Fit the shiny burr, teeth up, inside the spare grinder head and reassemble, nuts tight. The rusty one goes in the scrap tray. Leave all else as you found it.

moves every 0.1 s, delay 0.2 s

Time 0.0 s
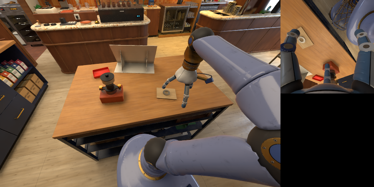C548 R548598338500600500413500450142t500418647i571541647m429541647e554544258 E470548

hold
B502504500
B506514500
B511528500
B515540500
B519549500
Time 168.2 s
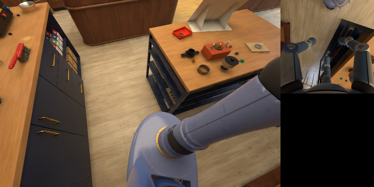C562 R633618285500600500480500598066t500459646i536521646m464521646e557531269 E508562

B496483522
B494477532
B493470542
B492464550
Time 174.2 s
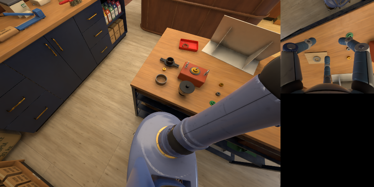C562 R634618285500600500480500598066t500459646i536521646m464521646e558531271 E508562

R548525518500497499500
R552527519
R553528520501498499500
R553528520501497499500
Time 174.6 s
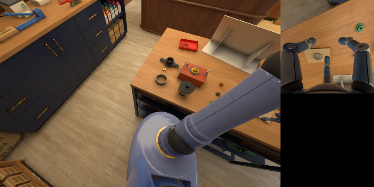C562 R652628292499600499477501597066t500459646i536521646m464521646e579543285 E508562

R552527520
R549526519501498498500
R540521515
R529515511501499499500
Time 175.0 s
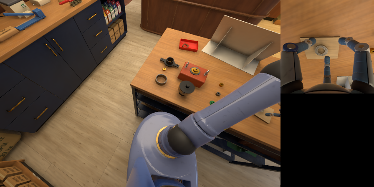C562 R672638300499600499474501597066t500459646i536521646m464521646e595557290 E508562

R516508506
hold
hold
hold
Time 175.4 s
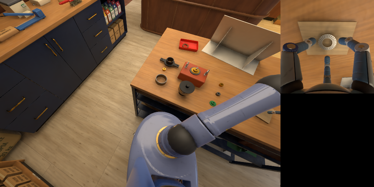C562 R685645305499600499472500596066t500459646i536521646m464521646e606573290 E508562

hold
hold
R501499500
hold
hold
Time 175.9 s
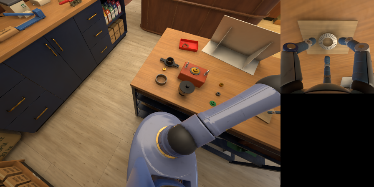C562 R685645305500600500472500596066t500459646i536521646m464521646e606572290 E508562

hold
R498507499
R497514499
R498515499
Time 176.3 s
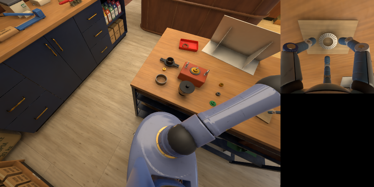C562 R685645305500600500472500596066t500459646i536521646m464521646e606572290 E508562

R499513500
R499508500
hold
Rt500499501m499501501
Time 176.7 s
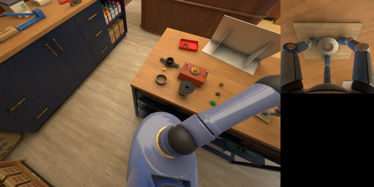C562 R684651304500600500472500596066t500459646i536521646m464520646e606573290 E508562

hold
Rt500502501i498499501m502499501
Rt500508500i493496500m507496500
Rt500502500i498499500m502499500
Rt500506499i493496499m507496499
Rt500508498i491494498m510495498
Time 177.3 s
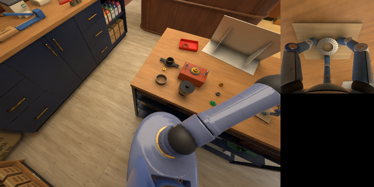C562 R684651304500600500472500596059t500463647i533519647m467519647e606573291 E508562

hold
Ri491495498m508496498
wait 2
R498499498
R496497495
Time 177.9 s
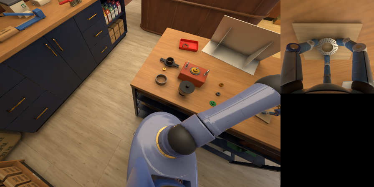C562 R684651304500600500472500596054t500465646i531518646m470517646e606573291 E508562

R491497490
R487497487501500499500
R484497483505500495500
R482497481509500491500e475462488
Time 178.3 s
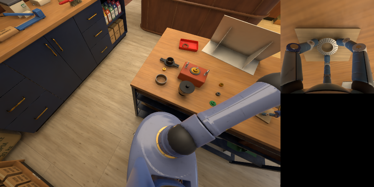C562 R682651301500600500472500596054t500465646i530518646m470517646e604570290 E508562

R481499480511500490500
R483501482510501490500
R487502486507501492500
R491503492504500496500
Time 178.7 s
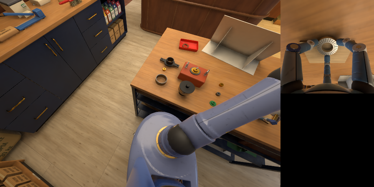C562 R675651294512598513472491595054t500465646i530518646m470517646e595555285 E508562

R497504497
R501504500
R501504501
R501505501
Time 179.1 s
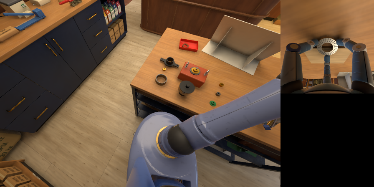C562 R672652291518597519471487595054t500465646i530518646m470517646e591549279 E508562

R501505501
hold
hold
R500494501t500510498i487491496m512493497
R499483502t500516495i480487492m519489493
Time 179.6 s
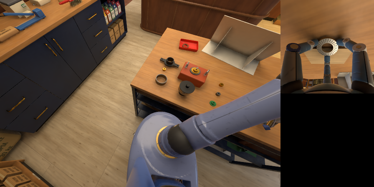C562 R672653291518597519471487595053t500465646i530518646m470517646e592550280 E508562

R494469507
R485461514499499501500i479487492m519490493
R473461526497498502500t500516495
R462466536496498503500
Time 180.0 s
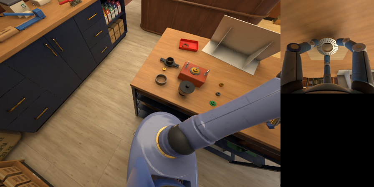C562 R671646293518597519471487595052t500466646i530517646m471516646e588547279 E508562

R455472543495497503500
R453477544495496504500
R452480545494495505500
R452481546494495506500
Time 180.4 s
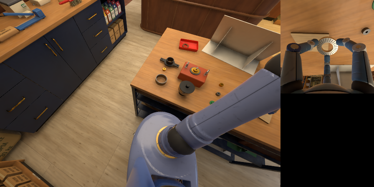C562 R654630309514598513468492594052t500466646i530517646m471516646e570538282 E508562

R451483547494495506500
R451485546494495506500
R451485546494495506500
R451486547495495506500
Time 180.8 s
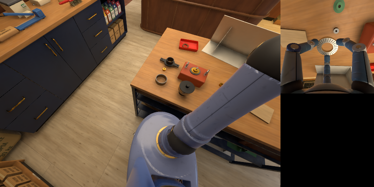C562 R636623325507600507463496593052t500466646i530517646m471516646e563536285 E508562

R450489547497495504500
R450491546499495502500
R450493545500496501500
R453497543500497501500
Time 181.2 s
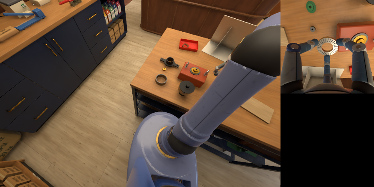C562 R612617347501600500456500590052t500466646i530517646m471516646e556537291 E508562

R464506533500498501500
R476514522501498500500
R488522511501499500500e494504510
R496526503
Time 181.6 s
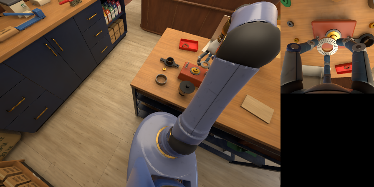C562 R595618363500600499452501588052t500466646i530517646m471516646e552539297 E508562

R499526500
R500520499
R500511499
hold
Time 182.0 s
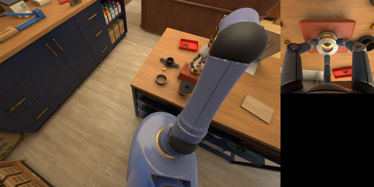C562 R593629365500600500451500587052t500466646i530517646m471516646e552541300 E508562

hold
hold
R501500501
R501501502
R501502502
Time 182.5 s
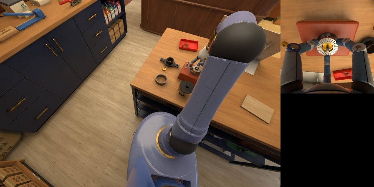C562 R593631365500600500452500587052t500466646i530517646m471516646e552541300 E508562

R500502500
R500503500
R500504500
R500504500
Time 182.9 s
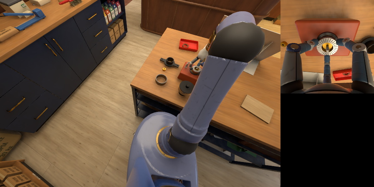C562 R593632365500600500452500587052t500466646i530517646m471516646e552541301 E508562

R500503500
R500503500
R500503500
R500499500
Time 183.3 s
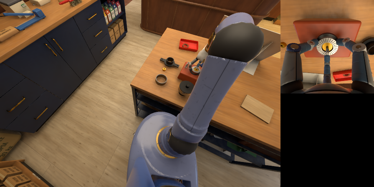C562 R593633366500600500452500587052t500466646i530517646m471516646e552542302 E508562

hold
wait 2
Ri480486491m519491493
hold
R500500500t500515496i481488493m517492494
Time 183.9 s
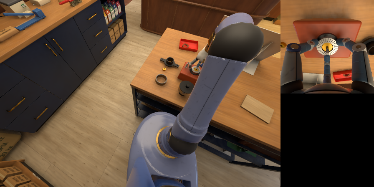C562 R593633366500600500452500587052t500466646i530517646m471516646e552542302 E508562

Rt500507498i491495497m508496498
R501499500t500499500i500501500m500499500
R501498500t500499500i501501500m499500500
R500497500t500498500i501501500m498500500
R500491499t500498500i501501500m498501500
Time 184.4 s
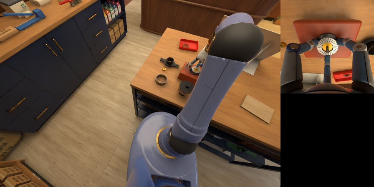C562 R593633366500600500451500587056t500464646i532518647m470517646e552542302 E508562

R500481499t500496500i502502500m497502500
R500468500t500495500i503502500m495503500
R500457499i503502500m495503500
R504457491
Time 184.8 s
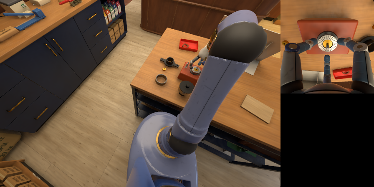C562 R593627365500600500451500587060t500461646i534519646m468518646e552541300 E508562

R510467479
R518485464
R523501450
R526515444
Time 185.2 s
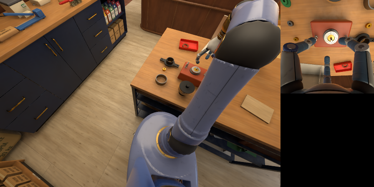C562 R596612359500600500452500588067t500458646i536521646m464520646e551537294 E508562

R527524443
R525532446
R524538448
R522543453
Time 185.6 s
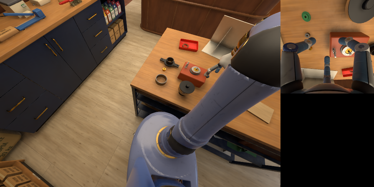C562 R608622333500600501451499587067t500458646i536521646m464520646e553532280 E508562

R519547459
R513545471
R507538484
R503524493
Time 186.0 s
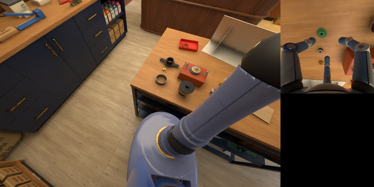C562 R616641316499600500451499587067t500458646i536521646m464520646e558534281 E508562

R501509498
R500501500
hold
hold
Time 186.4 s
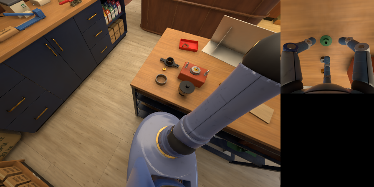C562 R617647314500600500451500587067t500458646i536521646m464520646e560535283 E508562

hold
R501503499t500504500i497498500m503499500
R501506499t500509500i492495500m508496500
R502508498t500512500i490494500m510495500
R502509497t500510500i491495500m510495500
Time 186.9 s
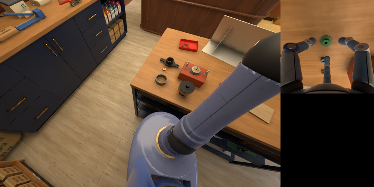C562 R617648314500600500451500587064t500460646i535520646m465520646e561535284 E508562

R501509498t500504499i494497499m505497499
R500508499t500501500i499500500m500499500
R500507500t500501500i498499500m501499500
R500505500t500508498i491495497m509495497
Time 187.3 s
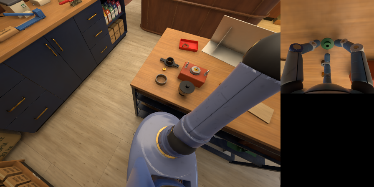C562 R618652313500600500451500587042t500471646i525514646m475515646e562536285 E508562

R500503500t500501500i499499500m501500500
Rt500503499i496498499m504498499
Rt500497502i504502502m497502502
Rt500498501
